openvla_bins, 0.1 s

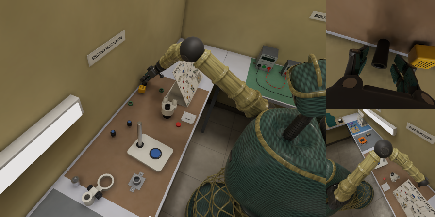R -140 -237 1534, -61 32 72, -42 64 -64, 68. Base. Camera 1020, 7 -69 -72

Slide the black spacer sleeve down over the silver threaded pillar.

126 130 131 128 128 128 156 128 128 128
